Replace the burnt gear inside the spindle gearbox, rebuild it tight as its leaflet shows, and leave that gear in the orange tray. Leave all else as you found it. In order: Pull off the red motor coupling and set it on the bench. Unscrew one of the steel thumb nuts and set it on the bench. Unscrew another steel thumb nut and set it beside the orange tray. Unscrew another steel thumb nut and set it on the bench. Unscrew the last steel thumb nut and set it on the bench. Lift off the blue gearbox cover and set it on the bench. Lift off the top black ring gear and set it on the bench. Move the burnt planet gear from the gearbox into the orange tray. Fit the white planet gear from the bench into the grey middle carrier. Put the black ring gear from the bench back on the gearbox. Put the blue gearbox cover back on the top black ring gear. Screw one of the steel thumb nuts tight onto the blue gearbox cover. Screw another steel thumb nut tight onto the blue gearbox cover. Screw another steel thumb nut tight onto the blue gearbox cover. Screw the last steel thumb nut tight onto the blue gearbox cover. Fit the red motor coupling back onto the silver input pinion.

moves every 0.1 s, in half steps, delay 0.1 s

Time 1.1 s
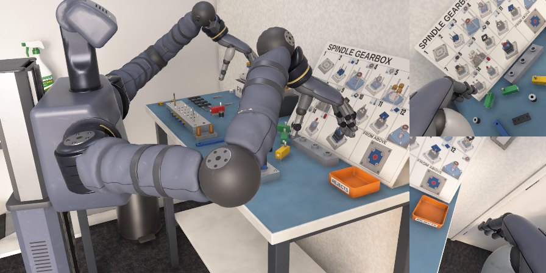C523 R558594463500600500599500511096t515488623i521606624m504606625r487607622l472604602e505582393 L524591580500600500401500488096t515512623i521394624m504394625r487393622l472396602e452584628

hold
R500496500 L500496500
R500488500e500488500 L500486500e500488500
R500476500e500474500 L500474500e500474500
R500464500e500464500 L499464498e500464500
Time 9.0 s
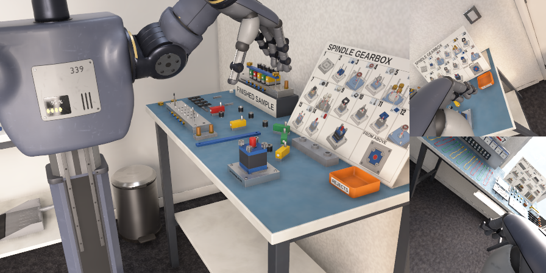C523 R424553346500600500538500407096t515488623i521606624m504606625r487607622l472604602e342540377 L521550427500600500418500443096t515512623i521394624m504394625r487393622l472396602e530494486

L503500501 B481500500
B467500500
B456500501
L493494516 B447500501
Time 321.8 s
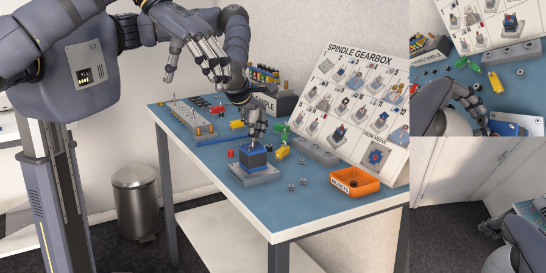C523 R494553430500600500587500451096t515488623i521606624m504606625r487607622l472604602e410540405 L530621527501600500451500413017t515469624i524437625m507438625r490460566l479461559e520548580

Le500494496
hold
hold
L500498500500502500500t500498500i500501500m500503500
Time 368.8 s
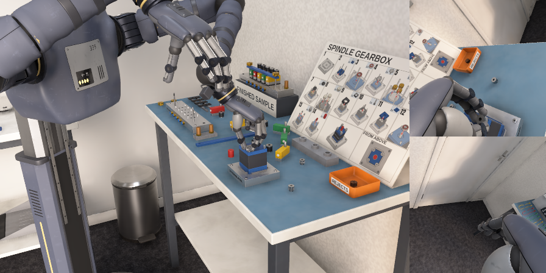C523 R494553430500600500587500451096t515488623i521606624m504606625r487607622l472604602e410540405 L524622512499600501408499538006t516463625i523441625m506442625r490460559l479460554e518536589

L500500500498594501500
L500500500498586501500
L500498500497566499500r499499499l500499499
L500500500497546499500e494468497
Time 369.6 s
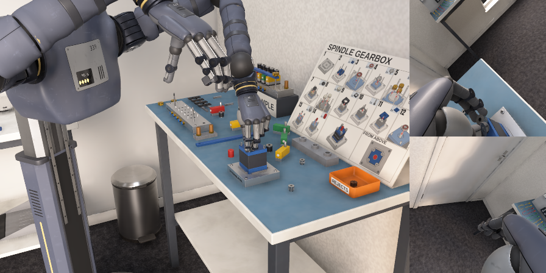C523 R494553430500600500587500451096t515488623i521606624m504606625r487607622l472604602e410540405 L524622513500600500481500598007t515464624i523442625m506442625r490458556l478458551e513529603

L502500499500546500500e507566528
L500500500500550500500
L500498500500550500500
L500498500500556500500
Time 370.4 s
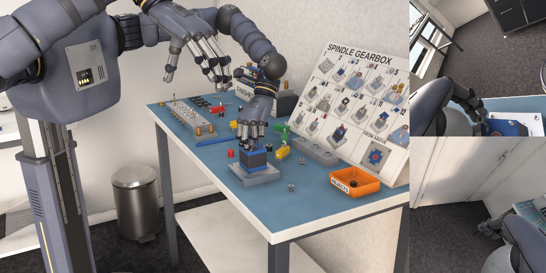C523 R494553430500600500587500451096t515488623i521606624m504606625r487607622l472604602e410540405 L524622513500600500567500574006t515464624i523442625m506443625r490458556l478458551e517550601

L499500498500608500500e513508404
L497500499500608500500
L497498499502608499500
L497500499502608499500e497494407
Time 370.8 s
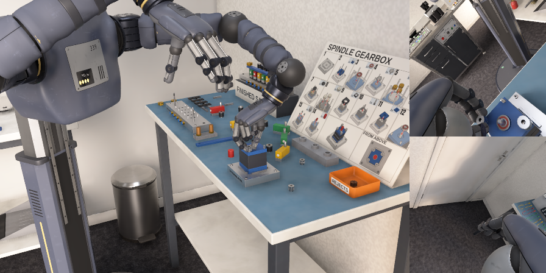C523 R494553430500600500587500451096t515488623i521606624m504606625r487607622l472604602e410540405 L524622512499600499600501502007t515464624i523442625m506443625r490457556l478458551e520553581

L497500499501610497500
L498498501501608497500m501503499
L498498501502584499500e492484454
L498498501502554499500
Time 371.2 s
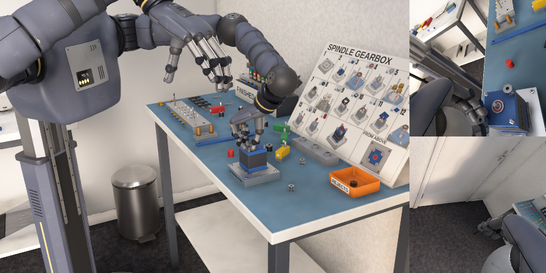C523 R494553430500600500587500451096t515488623i521606624m504606625r487607622l472604602e410540405 L524622512499600499572500430007t515464625i523442625m506443625r490457556l478458551e519553564

L498498501501528497500
hold
L499500503501502497500
hold
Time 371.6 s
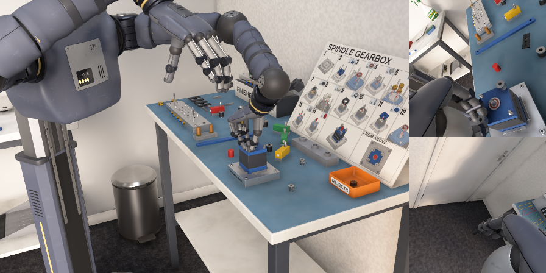C523 R494553430500600500587500451096t515488623i521606624m504606625r487607622l472604602e410540405 L524622512499600500558501418007t515464624i523442625m507442625r490457556l478458551e518551561

Lt499489497i499504499
L499498503501498497500t499496499i500502500m500501500
L499496503501496497500t500501500i500499500m500499500
L499494503501484497500t500502500i500498500m500498500
L499494503501470497500t500502500i500497500m500497500
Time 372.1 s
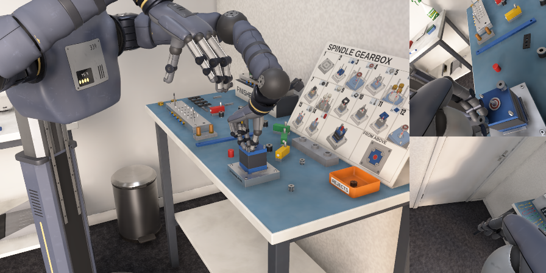C523 R494553430500600500587500451096t515488623i521606624m504606625r487607622l472604602e410540405 L524621512499600500559501419009t515466625i524442626m507442626r490457556l478458551e518551561

L501496502499440498500t500503500i500496500m500496500
Re500502500 L501498502499410498500i500498500e508508546
L502500503500396500500r500501502l500501502
L502498503500394500500r500502504e509504578
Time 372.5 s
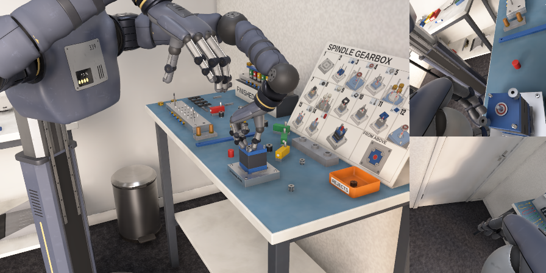C523 R494553430500600500587500451096t515488623i521606624m504606625r487607622l472604602e410540405 L524621512500600500588500452017t515469625i524438625m507438626r490457556l478458551e519552567

L501498502500392500500r500503504l501502505
L501500502500392500500r500501506l500501503e499496598
L499500503499392498500r500501504
L498500501499392498500l500500502e484484600
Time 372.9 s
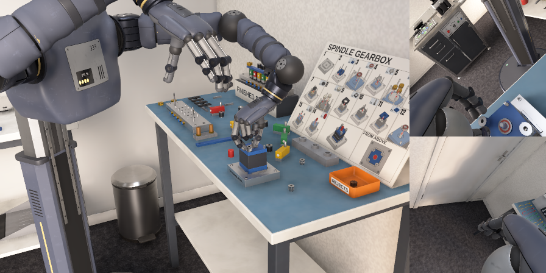C523 R494553430500600500587500451096t515488623i521606624m504606625r487607622l472604602e410540405 L524621512500600501595500531017t515470625i524438625m507437626r490460561l478461556e520553585

L498500501497396499500i500499500r500500502
L501498502497400499500r500500502e480470572
L500498500499414498500r500500502l501500502
L497498499499434498500
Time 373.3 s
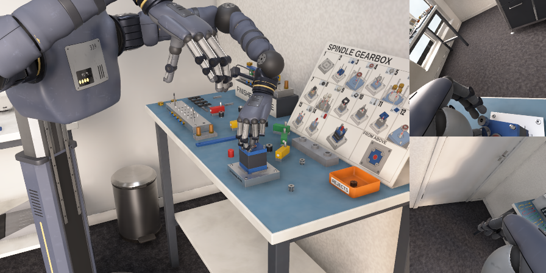C523 R494553431500600500587500451096t515488623i521606624m504606625r487607622l472604602e410540405 L524621513500600501545499589017t515470625i524437625m507437626r490460564l478461558e516548604

L497500499497446499500e491452508
L500500500498448501500
L500498500500450500500
L497500502500454500500e495460487
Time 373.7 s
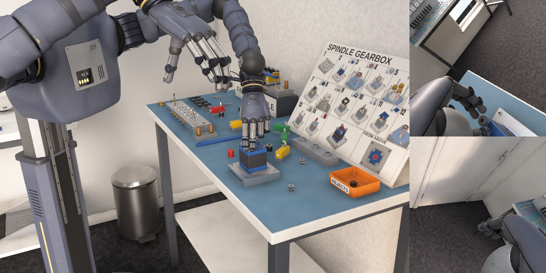C523 R494553430500600500587500451096t515488623i521606624m504606625r487607622l472604602e410540405 L524621513500600500500500600018t515470625i524437625m507437626r490460566l479461559e514537607

L496500500500456500500e499502505
L497500499501456502500e503534512
L503500501500456500500e503546517
L503500501502444499500e506560510
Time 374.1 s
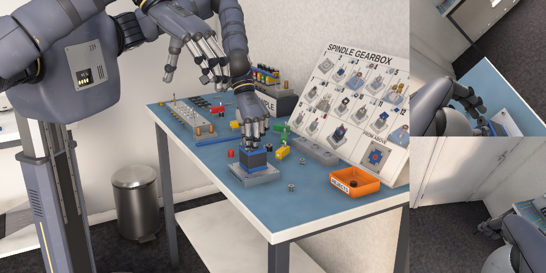C523 R494553430500600500587500451096t515488623i521606624m504606625r487607622l472604602e410540405 L523621513499600500467499594018t515470625i524437625m507437626r490460566l479461559e514536607

L500500500502422499500
L499498498499404498500
L500498496499396498500
L501500497502394499500e523514405
